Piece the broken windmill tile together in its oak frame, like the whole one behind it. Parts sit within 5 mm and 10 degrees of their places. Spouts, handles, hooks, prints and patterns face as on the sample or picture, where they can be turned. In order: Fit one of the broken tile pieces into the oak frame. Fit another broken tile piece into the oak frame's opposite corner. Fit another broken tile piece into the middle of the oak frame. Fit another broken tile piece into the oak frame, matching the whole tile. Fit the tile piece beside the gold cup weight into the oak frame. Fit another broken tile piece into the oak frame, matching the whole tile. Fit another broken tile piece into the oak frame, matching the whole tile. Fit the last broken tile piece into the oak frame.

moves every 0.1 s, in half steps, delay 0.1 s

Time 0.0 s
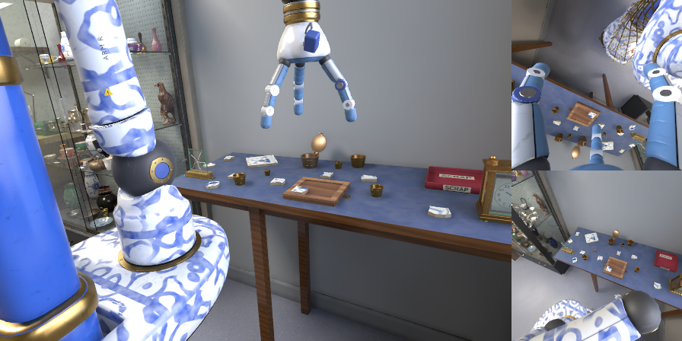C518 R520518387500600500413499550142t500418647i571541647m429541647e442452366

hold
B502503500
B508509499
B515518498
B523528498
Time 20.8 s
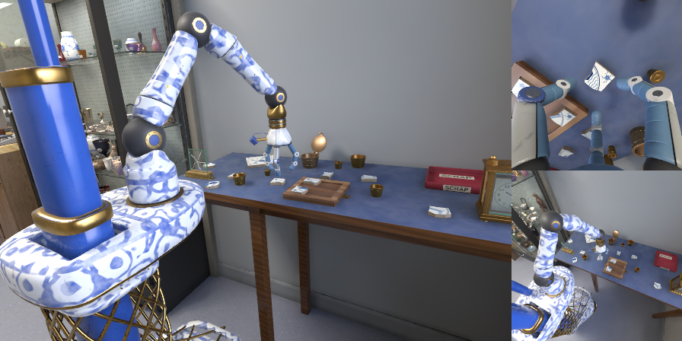C518 R513583512500600500521500598068t500458647i536521646m464521646e458467486

hold
R498502501
hold
hold
R503506501501500502500
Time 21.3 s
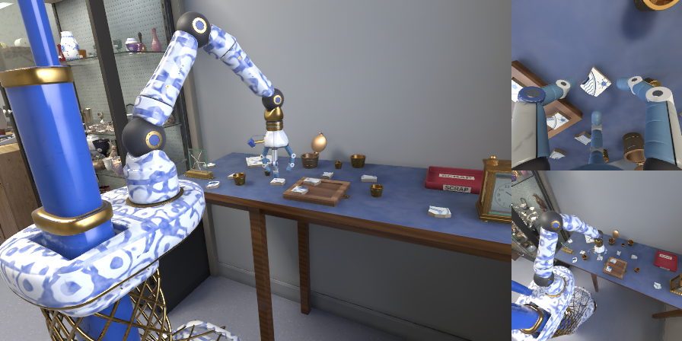C518 R512584512501600500518500598068t500458647i536521646m464521646e458467486

R506514501
R506520501
R501524502
R500526500500502500500
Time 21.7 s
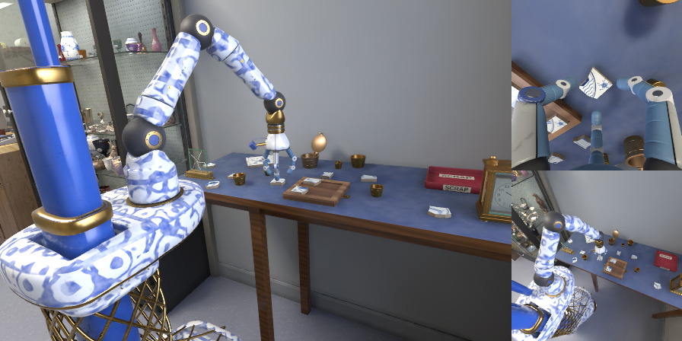C518 R513588512500600500518500598068t500458647i536521646m464521646e460469488

R500526500
R500520500
R500512500
R500506500
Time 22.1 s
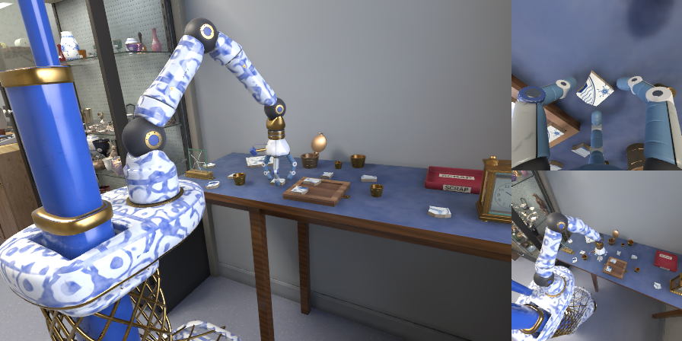C518 R513592512500600500519500598068t500458647i536521646m464521646e462471489

hold
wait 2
Rt500506500i496497500m505497500
Rt500511500i491494500m510495500
Rt500512500i490494500m510494500
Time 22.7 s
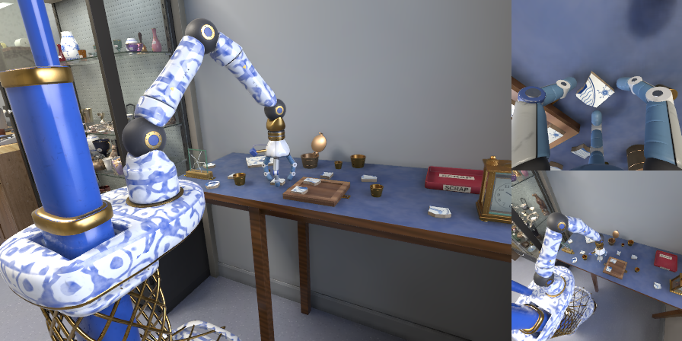C518 R513593512500600500519500598063t500461647i534520646m466520646e463471489

Rt500501500i496498500m503498500
Rt500504499i495497499m505497499
Rt500505499i495497499m505497499
hold
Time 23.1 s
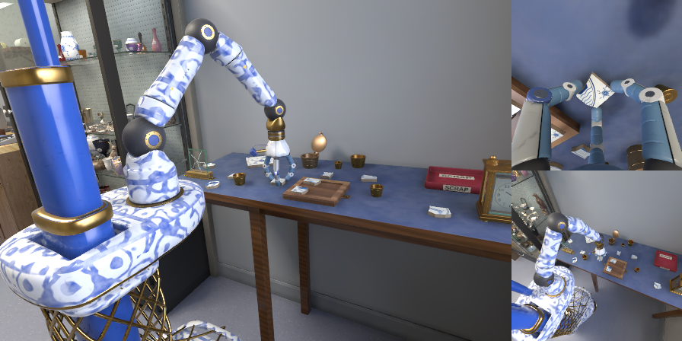C518 R513593512500600500519500598046t500469646i527515646m473515646e463471489

hold
Rt500503499
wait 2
R500492500
R500484500
R501480497500502500500
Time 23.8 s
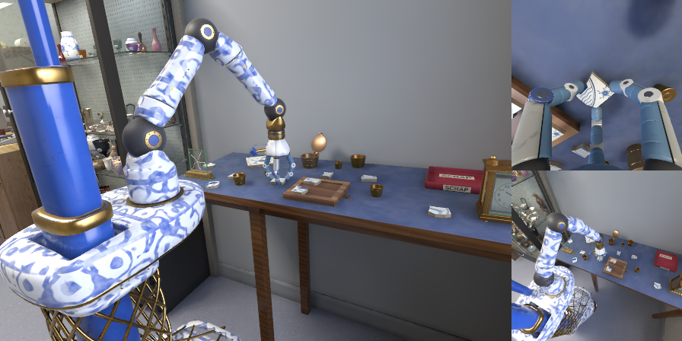C518 R513591512500600500519500598045t500470646i526515646m473515646e462471489

R504480495500510500500
R509482489500526500500
R515482480500542500500
R521484471500558500500
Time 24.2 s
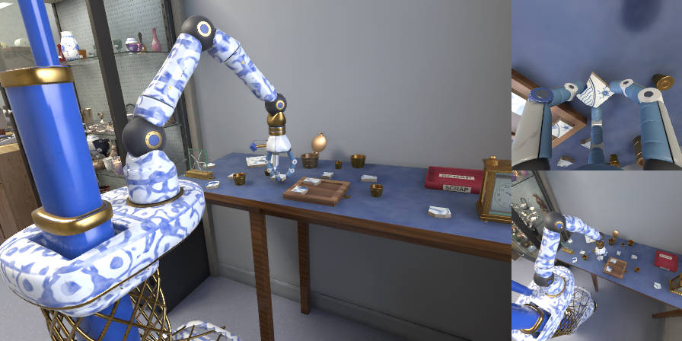C518 R515587510500600500536500593045t500470646i526515646m473515646e460469487

R525484466500570500500e496500508
R526484463500576500500
R527484462500578500500
R526486460498578501500i496499499
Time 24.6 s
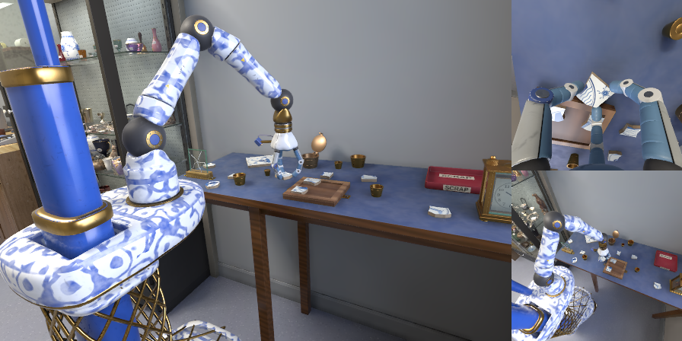C518 R520584503500600501578500562045t500470646i526515646m473515646e460469488

R527486462497578499500
R527486462499578498500
R527488462499578498500
R526490460500578500500
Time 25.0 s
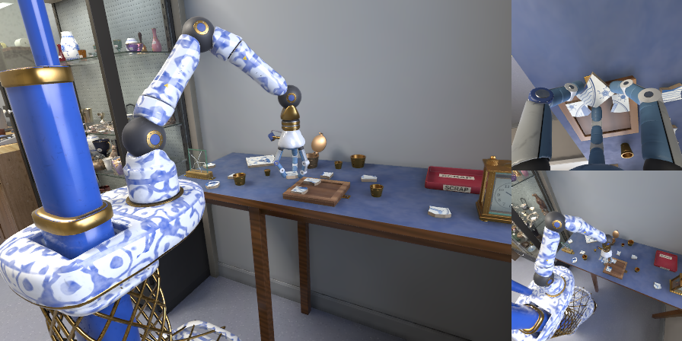C518 R526581494500600500600500510045t500470646i526516646m473515647e461471489

R527490462500578500500
R527490462499580498500
R527492462499580498500
R527496462499578498500
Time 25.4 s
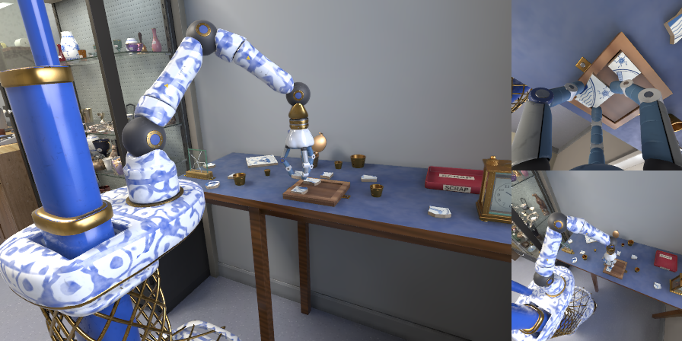C518 R532579487500600500589500454045t500470646i526516646m473515647e464473491

R526498460500578500500
R526500460500578500500
R527502462499578498500m505498498e520528515
R527506462499578498500e523530516
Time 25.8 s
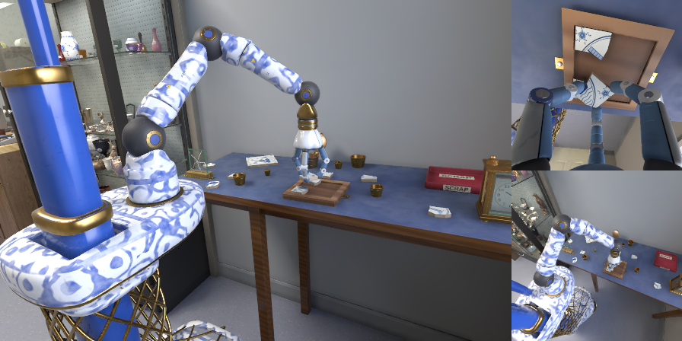C518 R537579478500600500549500413045t500470646i526516646m473516646e468478493

R526508463499578498500e527532511
R526512460499578498500e529532507
R526514463499576498500e529534507
R522514468502566499500e527530504
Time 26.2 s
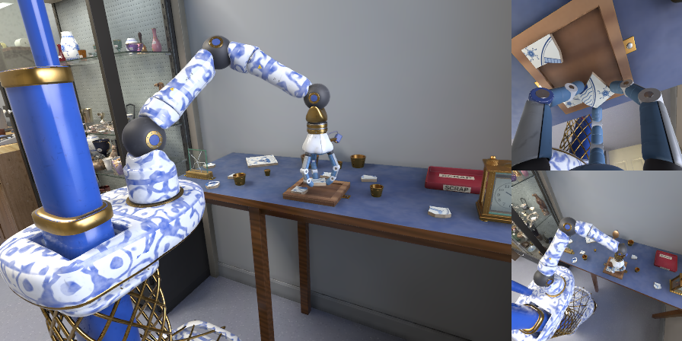C518 R543582471500600499495499400045t500470646i526516646m474516646e474485495

R516514474502552499500
R510512483499532498500
R505510494499516498500
R502506499500506500500
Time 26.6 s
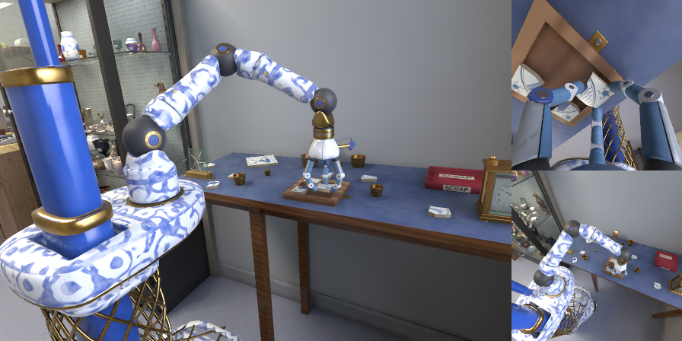C518 R546584467501600500469500405045t500470646i526516646m474516646e477489495

hold
hold
R500498500
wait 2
R500502500501500497500
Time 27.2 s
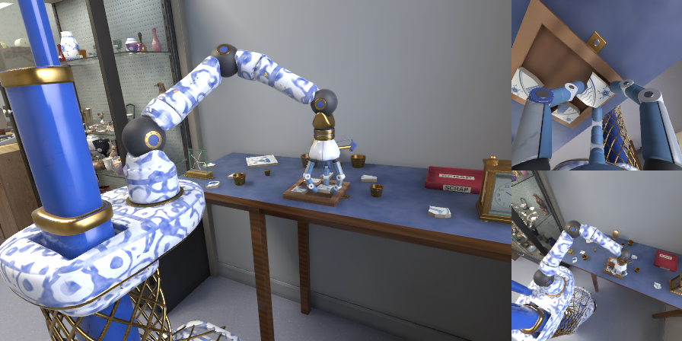C518 R546584467500600500468500405045t500470646i526516646m474516646e477489495

R501506502501500494500
R501506502501498494500
R501506502
R500508500
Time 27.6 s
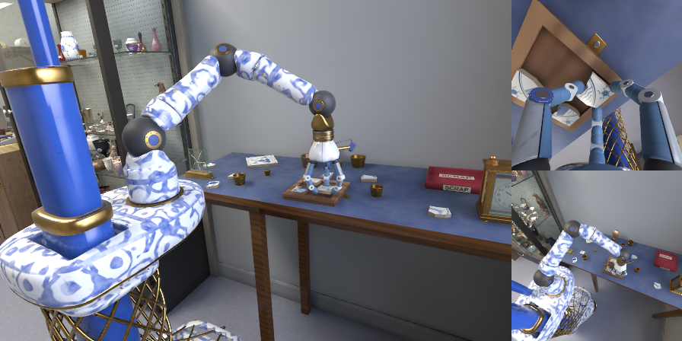C518 R546586467503600501469502405045t500470646i526516646m474516646e477488495

R500508500
R499508498
R499506498
R500504500
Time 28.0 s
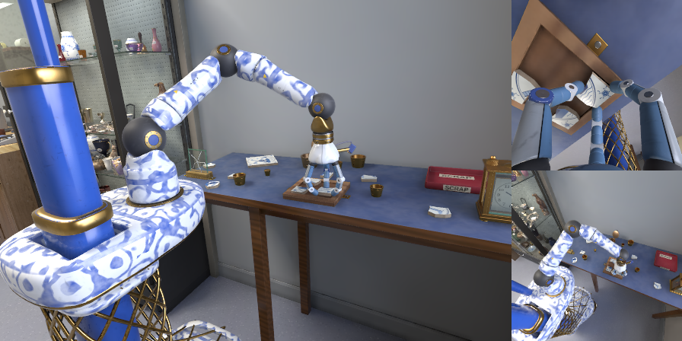C518 R546587467503600500469501405045t500470646i526516646m474516646e477489496

hold
hold
hold
Rt500501500i498499500m502499500
Rt500499500i499500500m501500500
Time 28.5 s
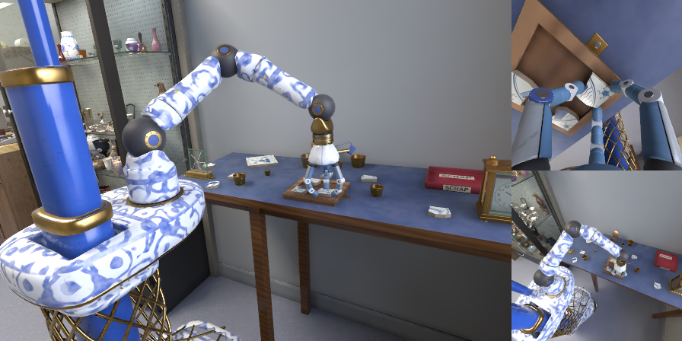C518 R546588467503600500469501405045t500470646i526516646m474516646e477489496

Ri501500500m499500500
Rt500498500i501501500m498501500
Rt500498500i502501500m498501500
Rt500497500i503502500m497502500
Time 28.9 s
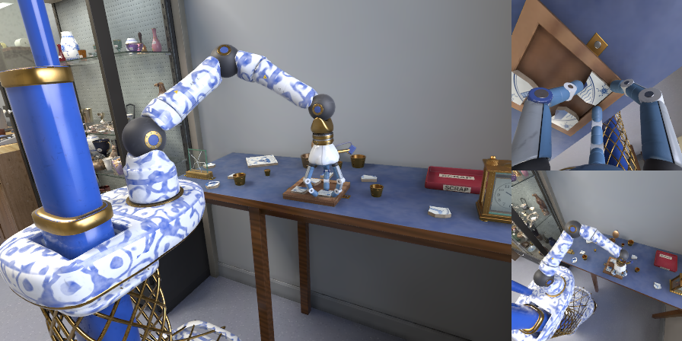C518 R546588467503600500469502405049t500468647i528516647m472517646e477489496

Rt500492500i508504500m492505500
Rt500490500i509505500m487507500
Rt500492500m487507500
Rm490505500
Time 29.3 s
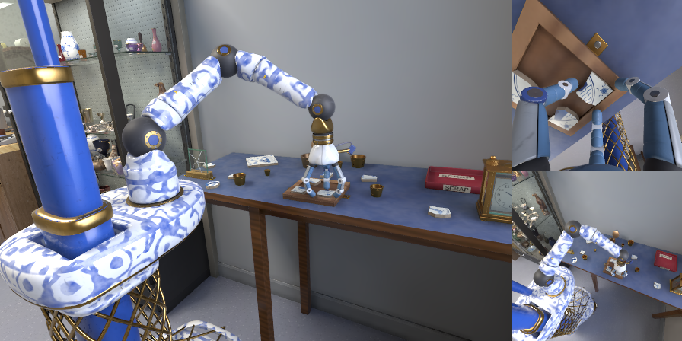C518 R546588467503600501469502405069t500458647i536521647m462522646e477489496

Ri502501500m493503500
hold
R500496500499500503500m498501501
R502488499499500506500m500500501
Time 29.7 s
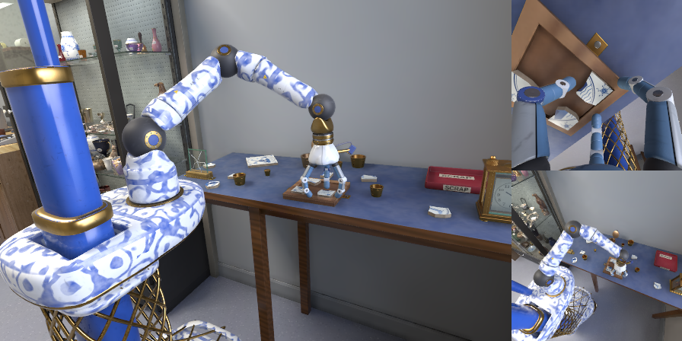C518 R546587467502600500469501405076t500457647i537522647m456525646e477489496

R498480501499500506500m504498500
R493476505m506497500
R477476513501502502500
R455478523
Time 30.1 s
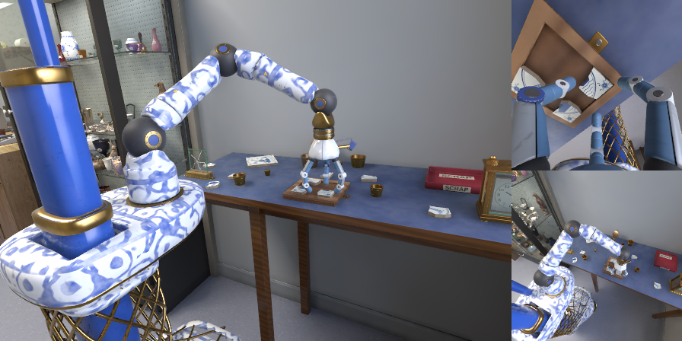C518 R544583468500600500468500405072t500457647i538522647m460523647e475487496

R432476535498502501500
R412476546498504501500
R400478552500504500500
R395478555500504500500e398452521
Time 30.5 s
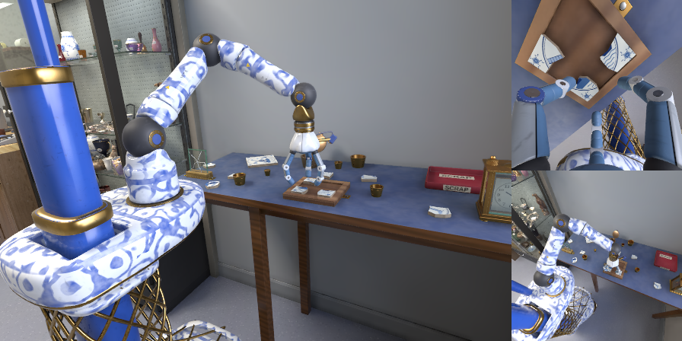C518 R527579477500600500466500406072t500457647i538522647m461522647e460477500

R393478556
R393480556498504501500
R392484555
R393486556499504503500
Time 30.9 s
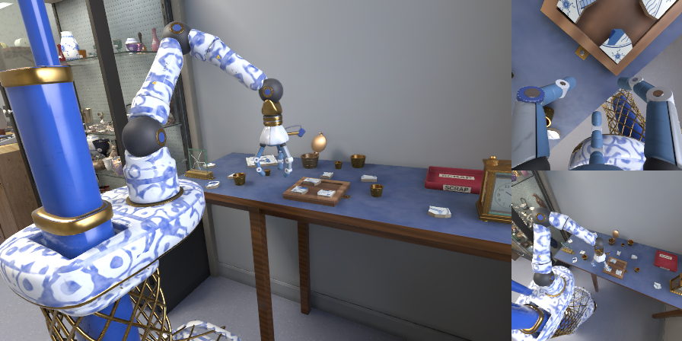C518 R504575489501600500464500407072t500457647i538522647m461522647e437468501

R393490556499504503500e397480488
R393494556500504500500e396486486
R393498556500504500500
R393502556
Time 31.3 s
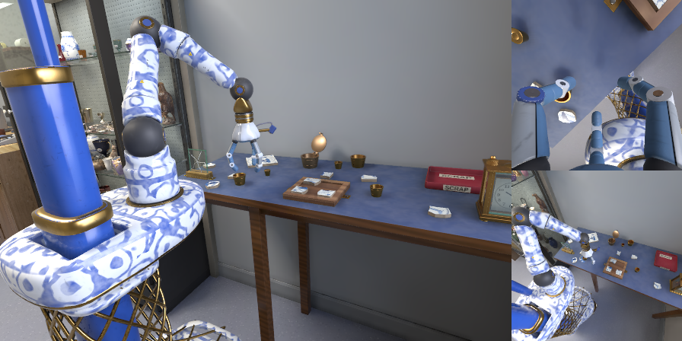C518 R482573500501600500461500408072t500457647i538522647m461522647e415464498

R395510555499504503500
R395518555501504502500
R406528550501504502500
R422540542
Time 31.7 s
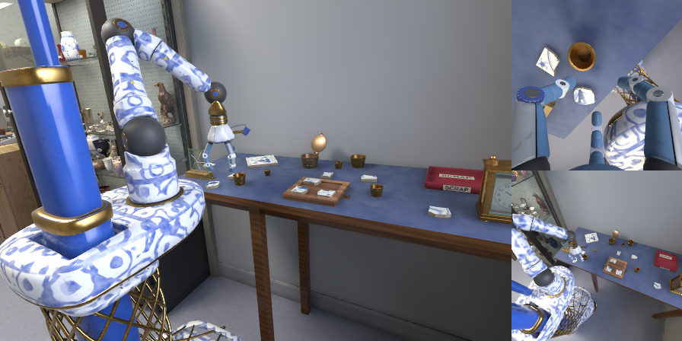C518 R460577512500600500459500409072t500457647i538522647m461522647e397466495

R444542528
R468532517
R486518507
R497508502500502500500
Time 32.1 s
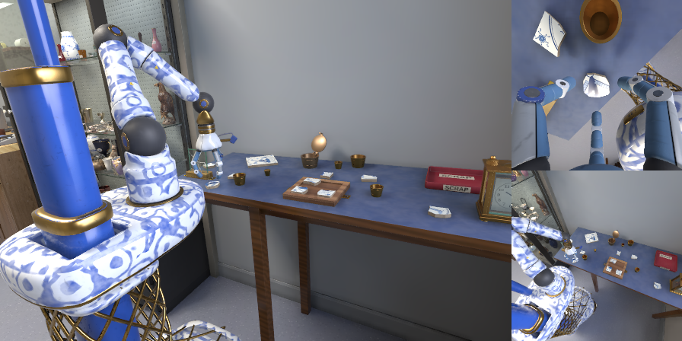C518 R452584516500600500458500409072t500457647i538522647m461522647e393469496

R500502500
hold
hold
R498504501
R496512501501502502500
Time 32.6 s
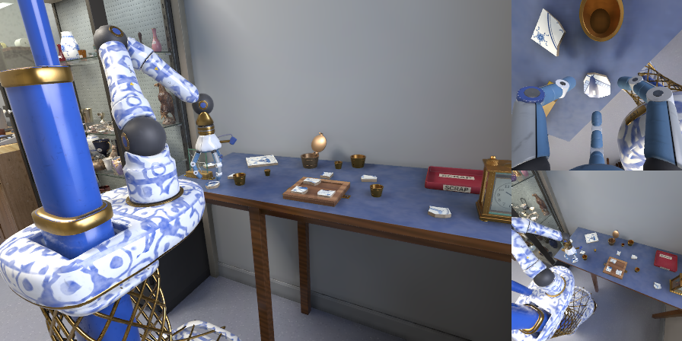C518 R452584516500600500457500410072t500457647i538522647m461522647e393469497

R497518499
R500522500
R500524500
R500524500
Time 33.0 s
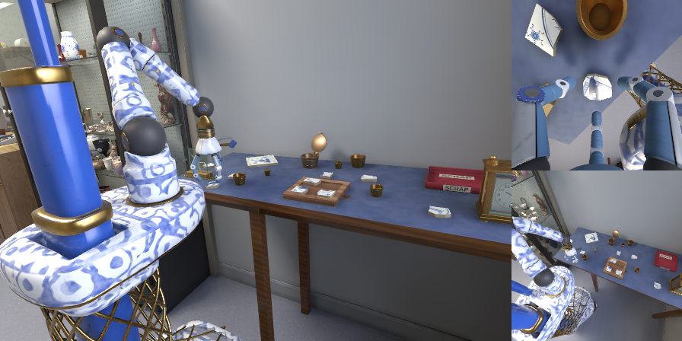C518 R452588516499600500457500410072t500457647i538522647m461522647e395471500

R500518500
R500512500
hold
hold
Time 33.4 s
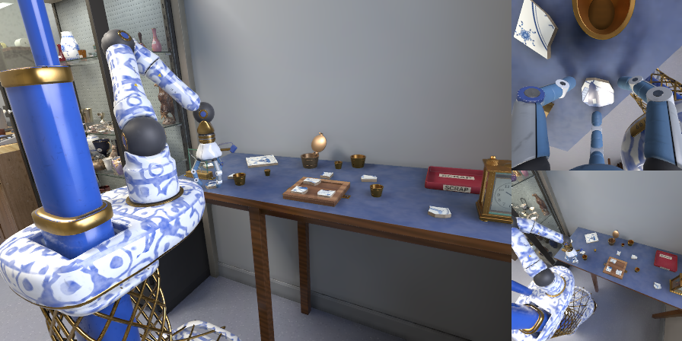C518 R451592516499600500457500410072t500457647i538522647m461522647e396472502

hold
Rt500506500i495497500m505497500
Rt500511500i490494500m510494500
Rt500512500i490494500m511494500
Rt500501500i497498500m504498500
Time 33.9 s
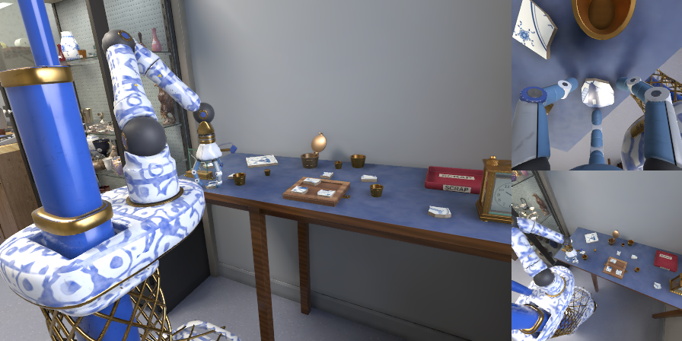C518 R452592516499600500457500410057t500465647i531518647m468519647e396472502

Rt500504499i494497499m506497499
Rt500505499i494497498m505497498
hold
hold
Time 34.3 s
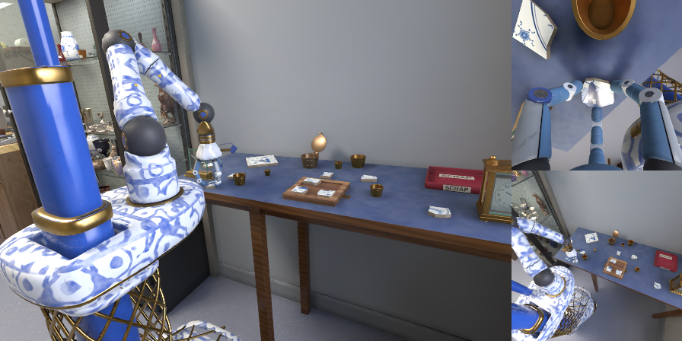C518 R452592516499600500457500410047t500469646i527516646m472516646e396472502

R500484500m504498499
R500468500499500498500
R506454498t500503500i497498500m503498500
R514446495500496500500t500503500i498498500m502498500
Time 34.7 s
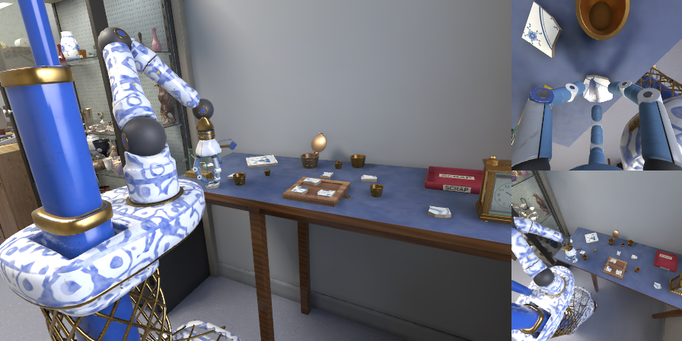C518 R452586516500600500457500410039t500472646i523514645m476514645e394470498

R535444488500490500500t500499501i502501502m499500502
R533464487500492500500m498501501
hold
hold
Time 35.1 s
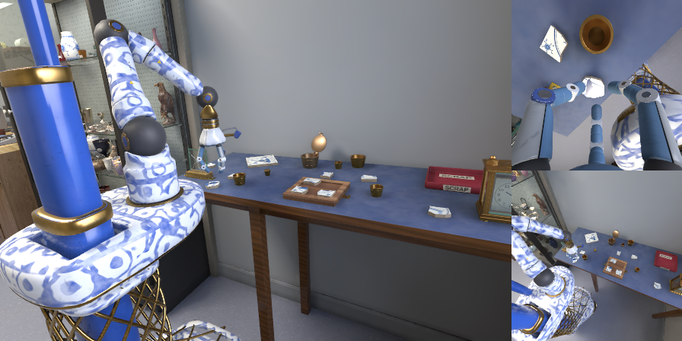C518 R457578514500600500461500408041t500472647i525514647m475514646e396466494

R498500501t500499500
R496500501t500494500i506503500m495503500
R488506503t500488500i510506500m490506500
R482514505500502500500t500489500i510506500m490506500
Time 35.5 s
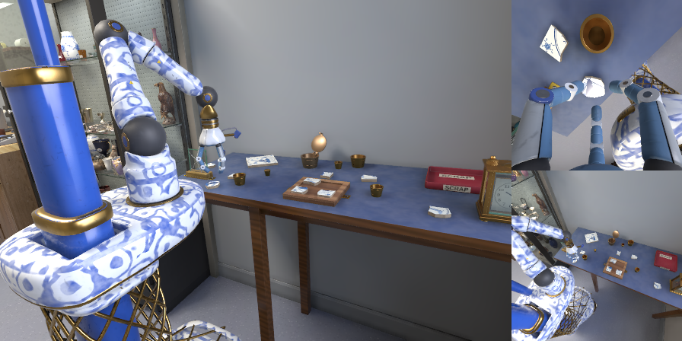C518 R456579514500600500461500408053t500465647i530517647m470517647e395466494

R478524507
R478530507500502500500
R483534504t500499500
R491536501
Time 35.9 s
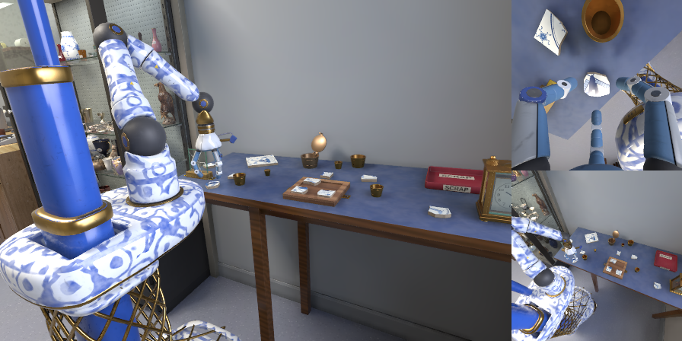C518 R452585516500600500459500409067t500459647i536521647m464521646e394469496

R497536499
R500532500
R500524500
R499516498
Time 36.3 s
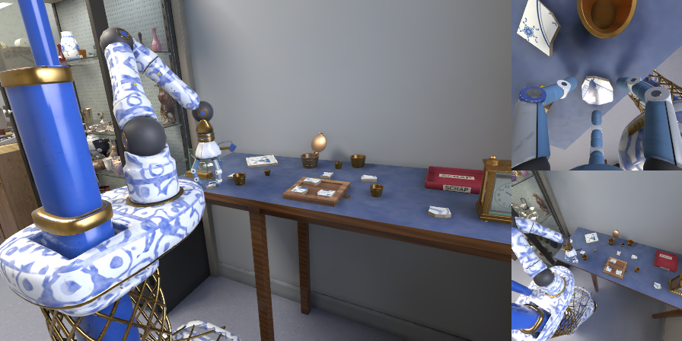C518 R451592516500600500460500409067t500458647i536521647m464521646e396471501

hold
hold
hold
R501500502t500506500i495497500m505498500
Rt500512500i490494500m510495500
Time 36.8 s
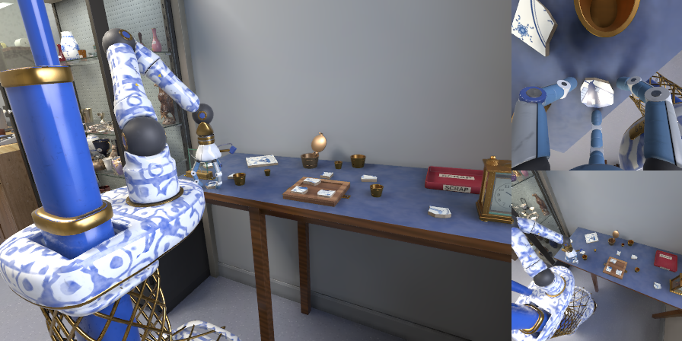C518 R451593516500600500459500409065t500460647i535520647m465520647e397471501

R501500502t500511500i490494500m510494500
Rt500504499i495497499m504497499
Rt500503499i495497498m504497499
hold
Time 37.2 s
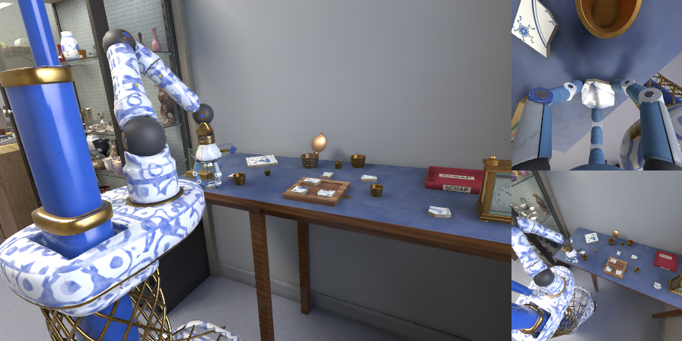C518 R451593516500600500460500409049t500468647i528516647m471516646e397471502

Rm504498499
hold
Rt500503499
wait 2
R502484499
R503466501
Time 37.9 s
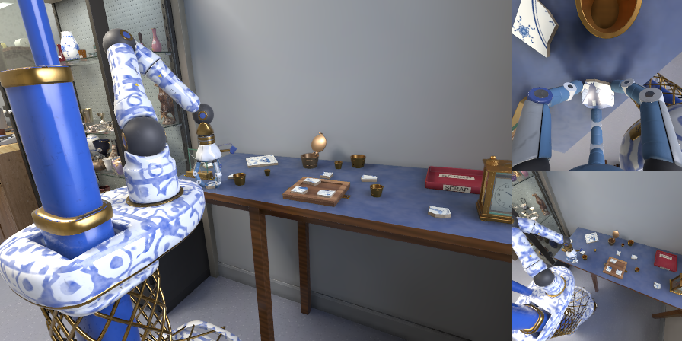C518 R451592516500600500459500409049t500468647i528516647m471516646e397471501

R506450498500498500500
R514442495500496500500
R535438488500490500500
R560442478498484501500
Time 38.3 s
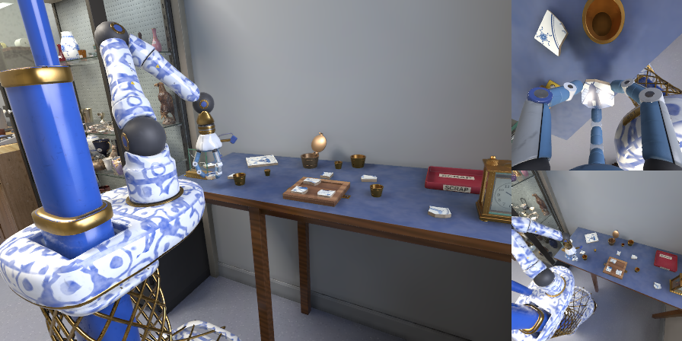C518 R455580515500600501463501407049t500468647i528516647m471516646e396466493

R588454469498478501500
R605466462497474499500
R614478458499470498500
R616490457500468500500
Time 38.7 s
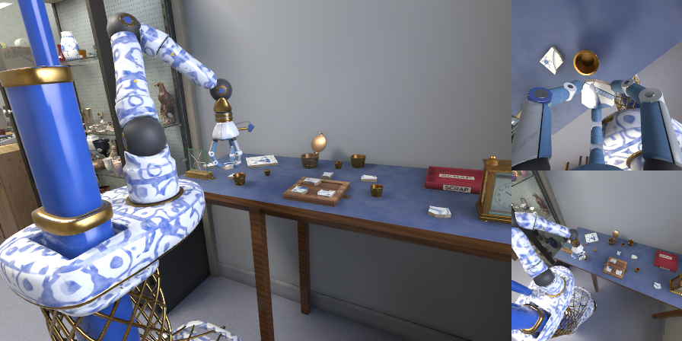C518 R475572507500600500480500402049t500468647i528516647m471516646e411462493

R616500457500468500500
R616506457499470498500
R615510455499470498500
R615516455500470500500
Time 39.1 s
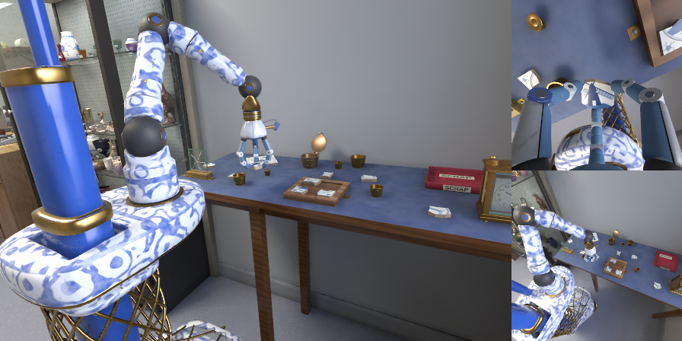C518 R500573498499600500503500400049t500468647i528516647m471516646e433465498

R616520457502470499500e603540516
R614524458502470499500i497497499m505499499
R614526458501470497500
R610528459502470499500
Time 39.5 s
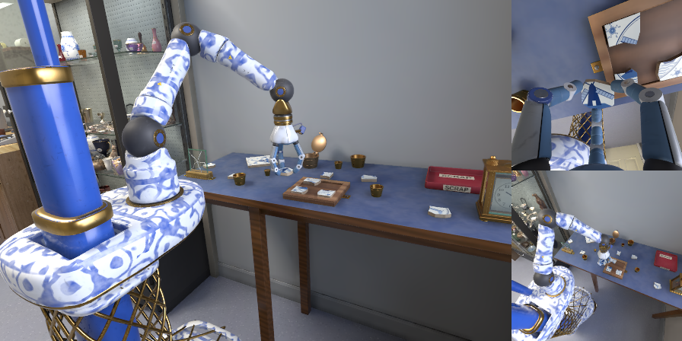C518 R524578489499600500525500403049t500468647i528516647m472517646e455474499

R596528463502474499500
R576528472501480497500
R548524484501488497500
R524518493501494497500
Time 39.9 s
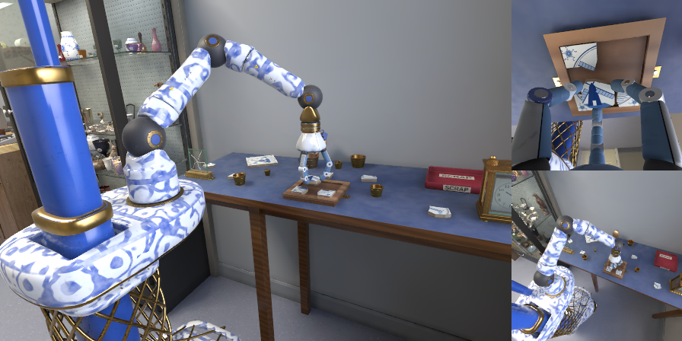C518 R540583483499600500540500408049t500468647i529515647m472517646e470483497

R508510497i495498499m503497499
hold
hold
hold
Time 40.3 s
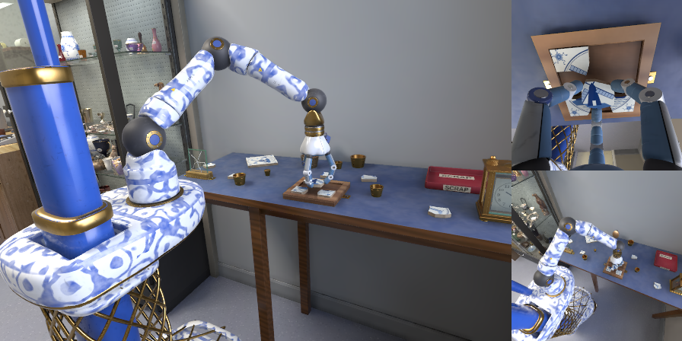C518 R541585483500600500540500409049t500468647i528516647m472516646e471483496

R500502500
R497508499
R497510499
R500510500
R500510500
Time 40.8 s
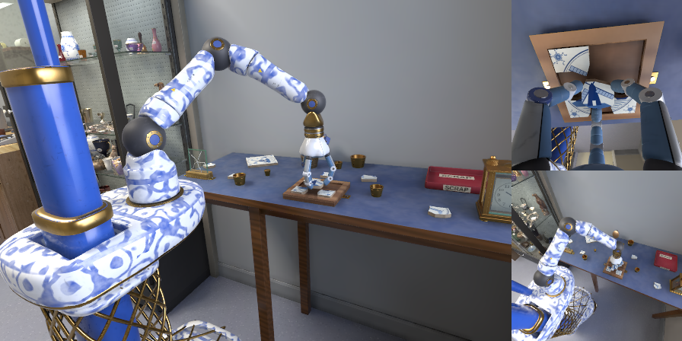C518 R541586482500600500540500408049t500468647i528516647m472516646e472484497

R500510500
R500510500
R500510500
hold
